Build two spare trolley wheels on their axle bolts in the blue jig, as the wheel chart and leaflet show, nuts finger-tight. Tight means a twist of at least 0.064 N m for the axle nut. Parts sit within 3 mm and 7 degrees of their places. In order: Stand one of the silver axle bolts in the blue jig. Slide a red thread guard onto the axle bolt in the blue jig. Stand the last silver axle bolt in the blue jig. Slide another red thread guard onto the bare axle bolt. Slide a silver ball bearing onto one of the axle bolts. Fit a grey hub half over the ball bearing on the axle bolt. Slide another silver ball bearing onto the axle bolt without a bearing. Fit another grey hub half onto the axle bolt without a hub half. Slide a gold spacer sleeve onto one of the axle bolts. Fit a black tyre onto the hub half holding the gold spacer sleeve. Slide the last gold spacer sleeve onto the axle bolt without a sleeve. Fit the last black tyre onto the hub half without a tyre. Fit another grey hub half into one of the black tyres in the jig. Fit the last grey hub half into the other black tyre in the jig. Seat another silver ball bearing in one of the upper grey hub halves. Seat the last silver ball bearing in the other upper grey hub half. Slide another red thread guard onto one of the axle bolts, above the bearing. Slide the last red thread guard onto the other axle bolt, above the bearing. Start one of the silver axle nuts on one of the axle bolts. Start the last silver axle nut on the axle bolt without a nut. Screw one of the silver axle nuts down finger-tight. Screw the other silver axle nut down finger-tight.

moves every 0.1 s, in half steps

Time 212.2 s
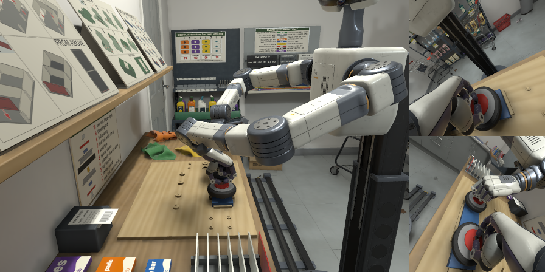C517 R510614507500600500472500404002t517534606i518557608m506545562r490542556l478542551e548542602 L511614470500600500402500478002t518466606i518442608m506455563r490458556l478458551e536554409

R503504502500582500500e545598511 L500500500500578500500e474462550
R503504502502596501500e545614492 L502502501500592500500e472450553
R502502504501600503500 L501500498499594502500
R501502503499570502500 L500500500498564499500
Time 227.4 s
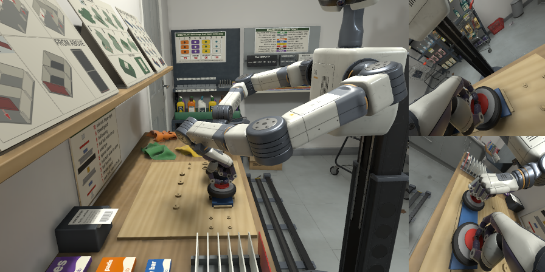C517 R511615507500600500465500406002t517534606i519557608m506544563r490542556l478541551e551548603 L511615470500600501401500486002t517466606i519442608m507455563r490457556l478458551e536555410

R503502502502596501500e550614491 L501502498497592501500e470448557
R502502504501604503500 L501502498497600501500e476448551
R501500503501578503500 L501502498498570499500
R499500502 L500502500500532500500
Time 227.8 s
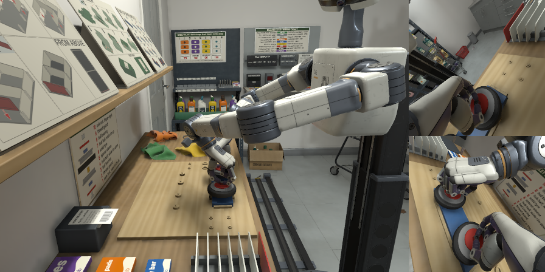C517 R511615508500600499415500448002t517535606i519557608m506544563r490543556l478542550e558566601 L512615470500600500412500548002t517466606i519442608m507455563r490457556l478458551e531546420

R500500500502508501500 L498502499500506500500
hold
hold
hold
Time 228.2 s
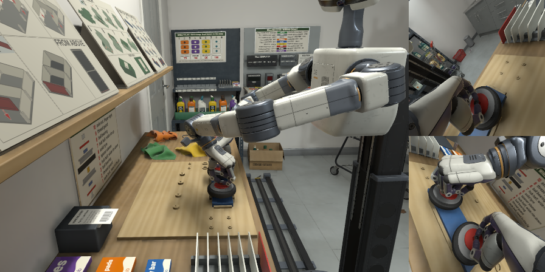C517 R511615508500600500413500451002t517535606i519558608m506544563r490543556l478542550e558566600 L511615470500600500414500551002t517466606i519442608m507455563r490457556l478458551e531546420

R500500500500504500500t502511495i501488493 L500502500500504500500t502489494i502511493
R500500500500506500500t500504498i500496498 L500502500500506500500t500496498i500504498
R500500500500498500500t500499500i501501500 L500502500500498500500t500501500i499499500
R501500498500482500500t500497500i501503500 L500500500500482500500t500504500i497497500
